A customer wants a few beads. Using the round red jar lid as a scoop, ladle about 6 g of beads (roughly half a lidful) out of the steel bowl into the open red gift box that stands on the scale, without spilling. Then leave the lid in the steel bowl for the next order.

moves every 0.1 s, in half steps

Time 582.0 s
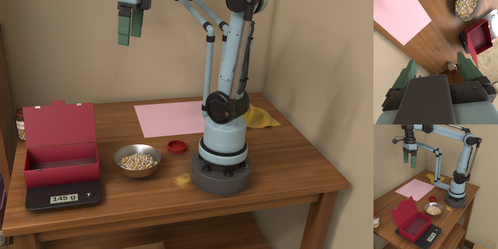C529 R465583523491599494480493402094

R500500500500500500476
R503504498502492499500
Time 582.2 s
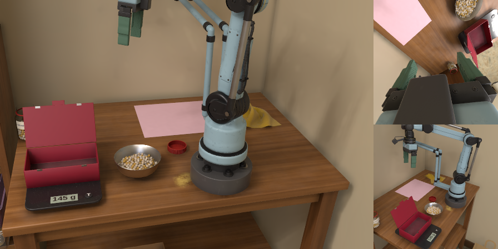C529 R465584523491599494481493402094

R506510495503478498500
R514522489504454495500
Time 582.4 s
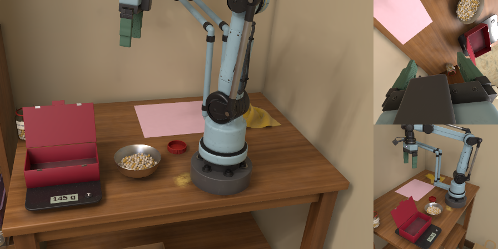C529 R466585522493600495489494401094

R522534483507428492500
R529544478507406490500
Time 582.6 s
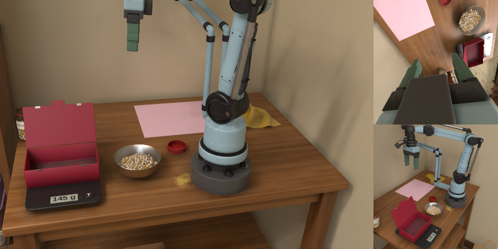C529 R468588520496600496515496401070

R532548476506396488500
R535548476502394486500
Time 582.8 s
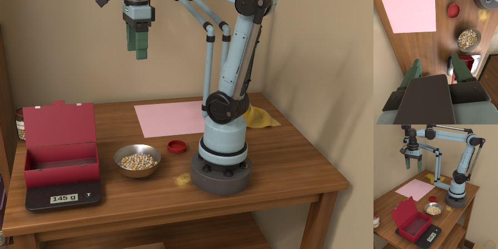C529 R471593518502600497547497412070

R536548475499392486500
R536550475495390484500
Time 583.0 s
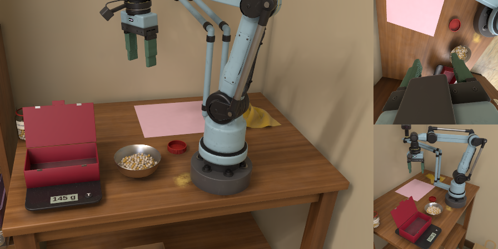C529 R475598516508600499575493434070

R535550476494390482500
R536548478489392483500
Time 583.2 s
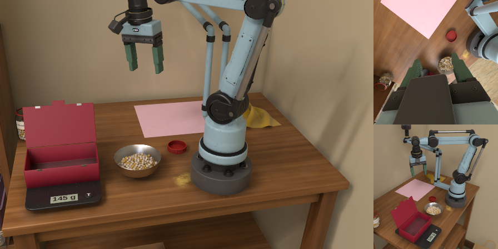C529 R478603513514599500593487465070

R536548478487394483500
R536548478484394482500
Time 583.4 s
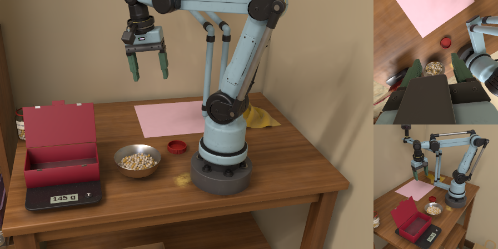C529 R482607511519598502598481499070

R536550478480392480500
R536548478477394480500
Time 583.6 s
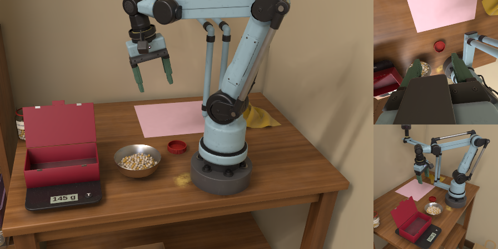C529 R485612509525597503591475534070

R536548478474396479500
R534548479471398479500
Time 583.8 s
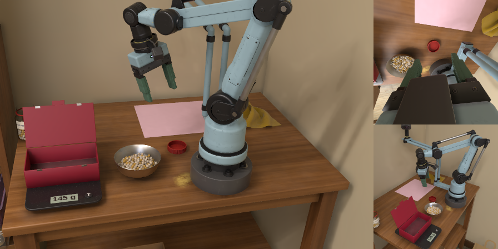C529 R488616507530595504572474564070

R534548479469398476500
R533550480466398476500
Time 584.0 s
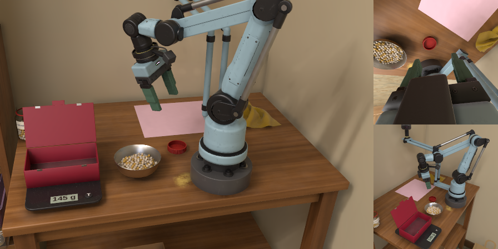C529 R492621505536593506544477587070

R533552480463400475500
R529564483463410478500
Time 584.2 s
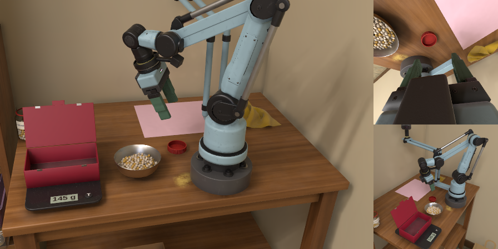C529 R495626503542591508513486598070

R526578485465422481500
R519580488475446487500
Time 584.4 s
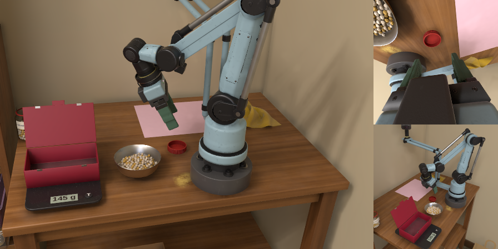C529 R497634502545589508488497599070

R510564493
R502540499
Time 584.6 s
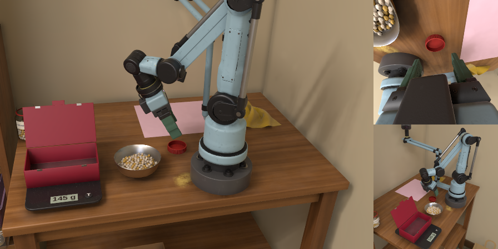C529 R498640502546588509481500598070

R500518500500500500500
hold
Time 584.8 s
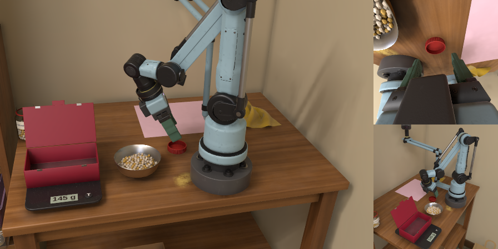C529 R498641502546588509481500598070

R500500500
hold
R501504502
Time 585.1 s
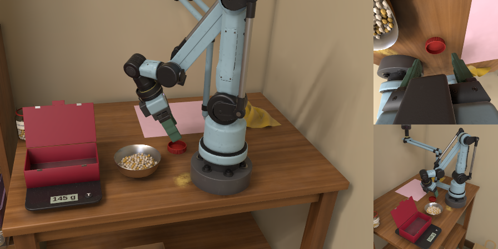C529 R498641502546588509481500598070

R504518502
R508536504
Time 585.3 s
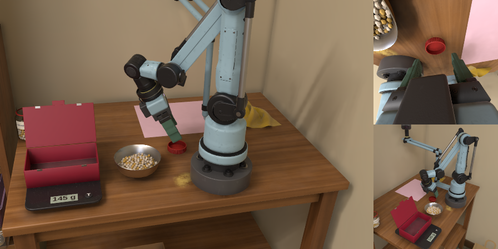C529 R498642502546588509481500598070

R512550506
R512554506
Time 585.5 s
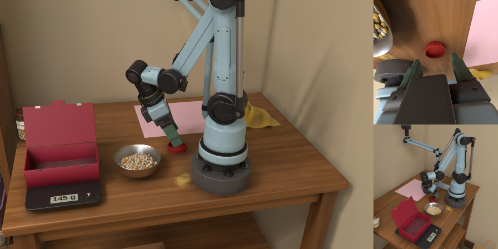C529 R499646502546588509482500598070

R510544503
R506530501
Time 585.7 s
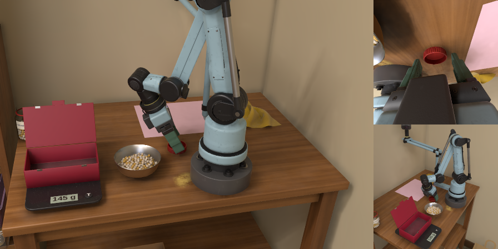C529 R500651503546588509481500598070

R503514500
hold
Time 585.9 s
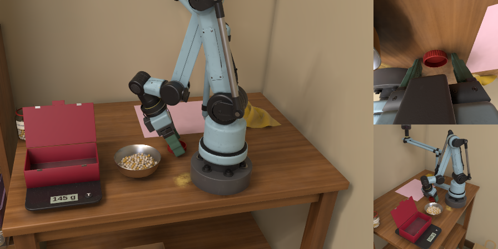C529 R501654503546588509481500598070

R500500500
hold
R500500500500500500460
R500500500500500500460
R500500500500500500460
hold
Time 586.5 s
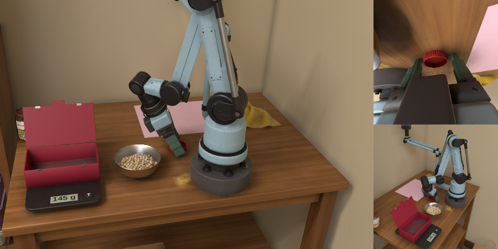C529 R501654503546588509481500598070

hold
R500500500500500500460
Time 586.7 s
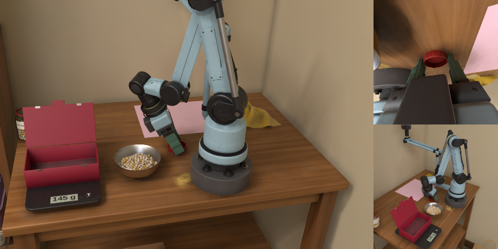C529 R501654503546588509481500598053

R500500500500500500490
R500500500500500500490
R500500500500500500490
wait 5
R500484500
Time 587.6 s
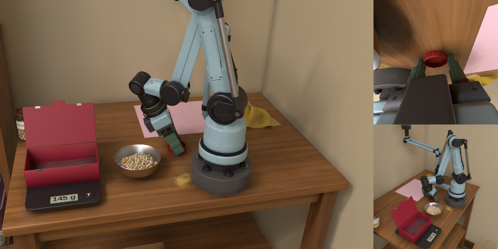C529 R501654503546588509481500598053

R497464500503502500500
R484440495516520508500
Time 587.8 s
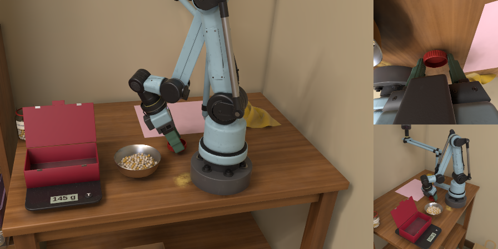C529 R501651503546588509482500598053

R466426488531540514500
R451426482545558523500
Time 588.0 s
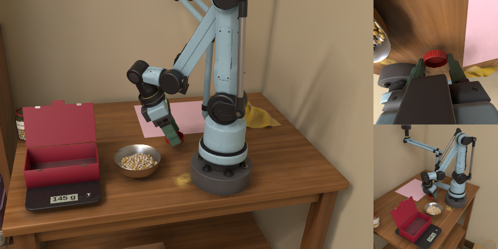C529 R498644502544589511493491599053

R442434477555570529500
R443450468558578539500
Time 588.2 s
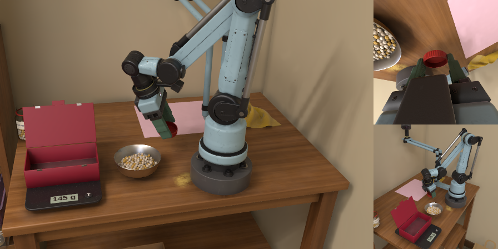C529 R494639500540590516509478597053

R448460462557578545500
R456472456553578553500
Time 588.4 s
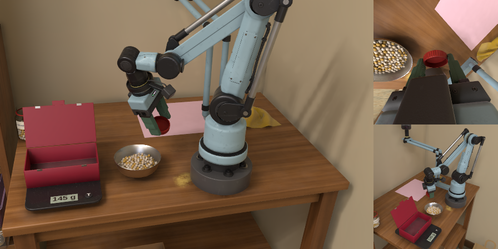C529 R488633496532591527543461581053

R459480453551576557500
R461490452547574562500
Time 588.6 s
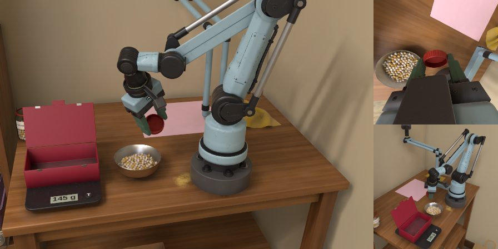C529 R484631492523591535568459561053

R461498449544572567500
R464506452537568568500
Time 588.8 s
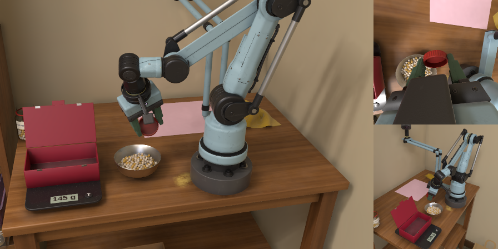C529 R480631487513588545588468536053

R465514454531564567500
R474522467522548551500
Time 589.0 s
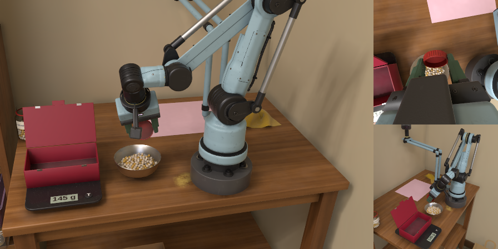C529 R477632483504585553598486514053

R485528481513528530500
R495522494504512512500
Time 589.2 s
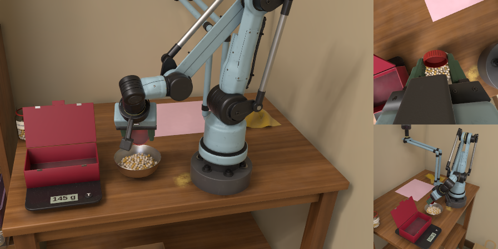C529 R475634481500582557600498503053

hold
hold
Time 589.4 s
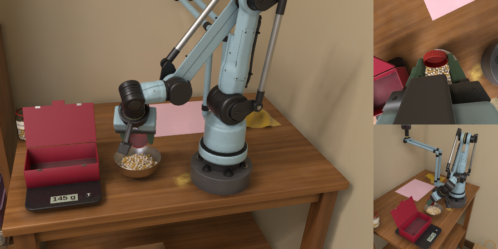C529 R475635480500582557600500501053

hold
R500510500503500500500
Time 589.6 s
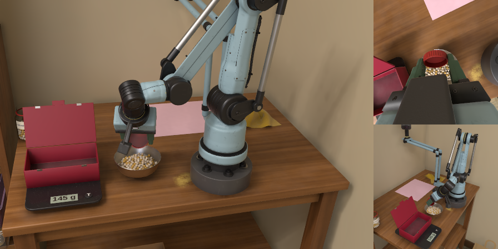C529 R475636480500582557600500501053

R498520501507500500500
R497534500513498500500
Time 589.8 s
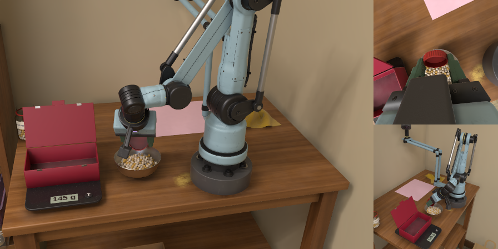C529 R475638481500580560600500501053

R499544498513500500500
R501546494510500500500
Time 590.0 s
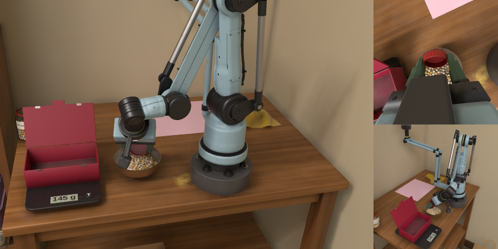C529 R475642480499577563600500501053

R500538490
R501522482
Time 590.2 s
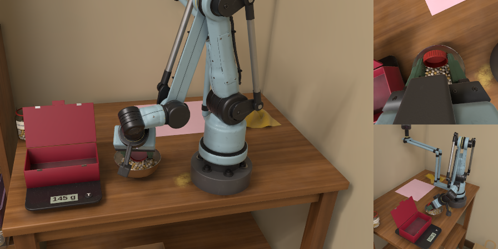C529 R475646479499577564600500501053

R501512474
R501504469
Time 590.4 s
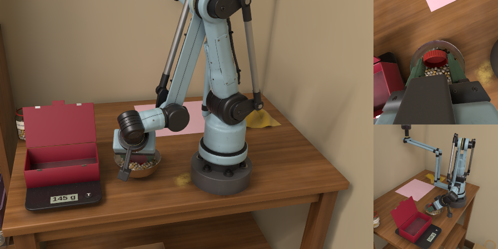C529 R475647477499577564600500501053

R500502467
R500500467492500499500
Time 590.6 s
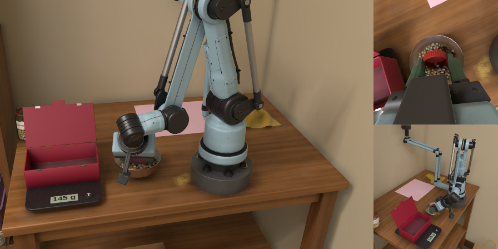C529 R475647474499577564600500501053

R500502470483500501500
R499502476470500500500
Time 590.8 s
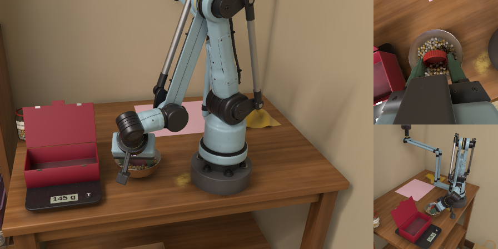C529 R475647471499581559600500501053

R499502483460500500500
R500502490454500500500
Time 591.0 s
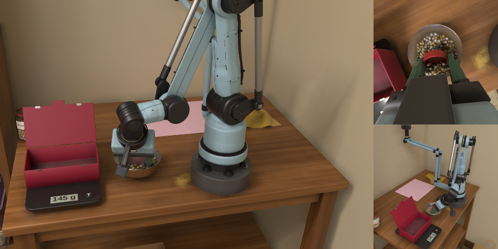C529 R475647469500588547600500501053

R501504494453500501500
R500502497453500501500
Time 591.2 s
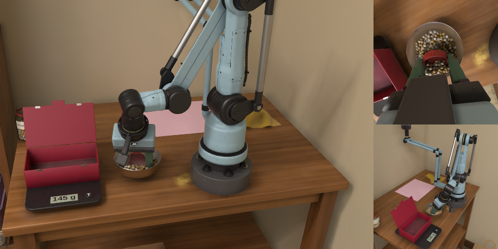C529 R475647469500594533600500501053

R500500500453500501500
R500496503454500500500
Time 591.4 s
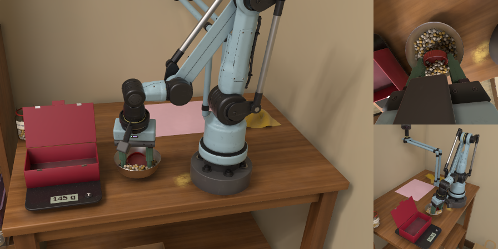C529 R475647469500598518600500501053

R499490506454500500500
R500480507457500500500
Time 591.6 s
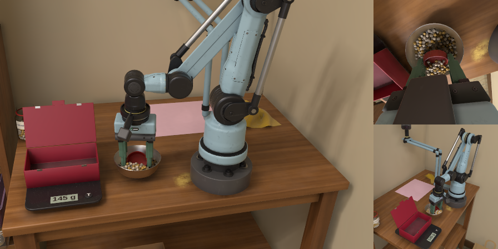C529 R475646469500600502600500501053

R500472510460500500500
R500466510462500499500
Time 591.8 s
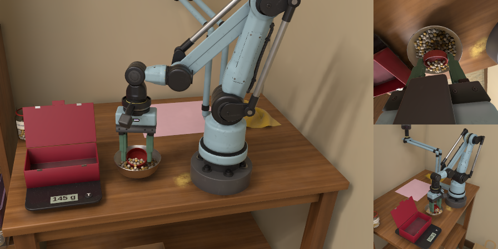C529 R475643470500599489600500501053

R499464511464500500500
R499468508473500501500
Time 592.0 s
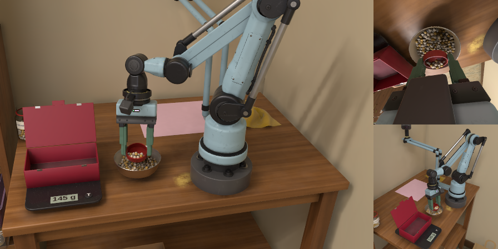C529 R475640471500597478600500501053

R500478507483500501500
hold
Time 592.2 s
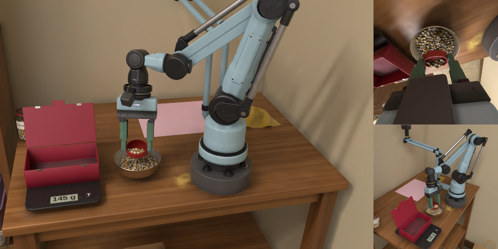C529 R475638472500596473600500501053

R501496502497500500500
R500500500
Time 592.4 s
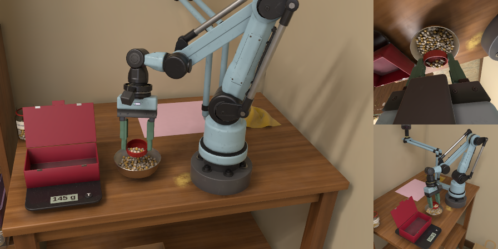C529 R475637472500596472600500501053

hold
hold
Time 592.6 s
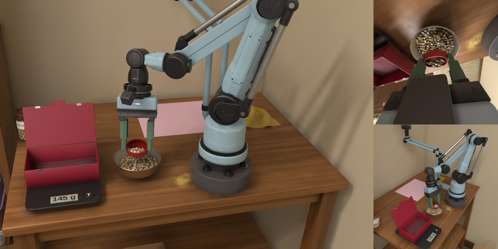C529 R475637472500596472600500501053

hold
hold
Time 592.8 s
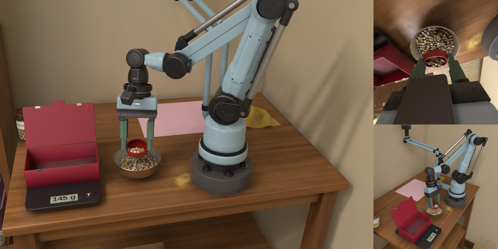C529 R475638472500596472600500501053

hold
R490492497500498500500
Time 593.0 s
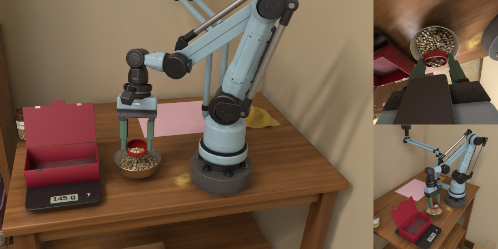C529 R475637472500596472600500501053

R475480494500494500500
R452458489499490498500
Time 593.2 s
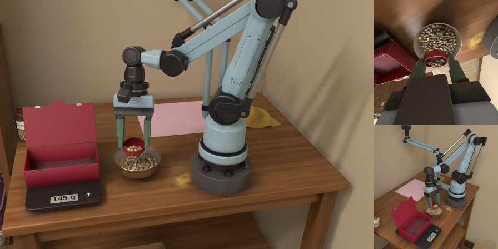C529 R472635471501596473600500504053

R431446485499486498500
R411446480497482500500
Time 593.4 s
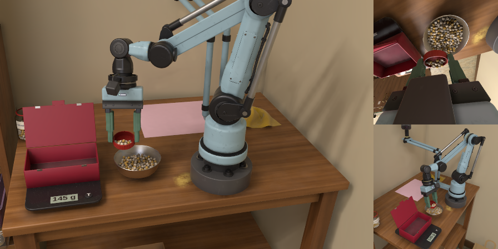C529 R467631470503596472600499507053

R399460477498480501500
R392482474496478501500
